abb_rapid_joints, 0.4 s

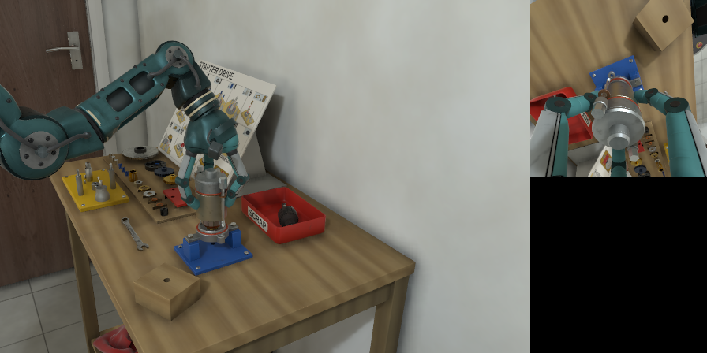R joints -11 31 84 -36 -96 -124, 566 29 123, -1 0 -100, -58 82 0, 51, tips 0 -33 152, 29 17 152, -30 17 152. Torso joints 715. Base. Camera 187 -659 494, 54 75 -39, 81 -58 2
MoveAbsJ [-11.0,30.8,84.3,-36.2,-95.7,-124.5], vmax, fine, tool0;
g_MoveTo 51.0;
Set_thumb [0.0,-33.3,151.9];
Set_index [29.5,17.0,152.0];
Set_middle [-29.6,17.1,151.7];
Set_torso [715.5];
Set_base [0.0,0.0,0.0];

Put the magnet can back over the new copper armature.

MoveAbsJ [-11.0,29.5,82.6,-36.0,-92.8,-122.4], vmax, fine, tool0;
g_MoveTo 36.3;
Set_thumb [0.0,-12.6,143.9];
Set_index [4.1,2.4,139.7];
Set_middle [-4.3,2.5,140.3];
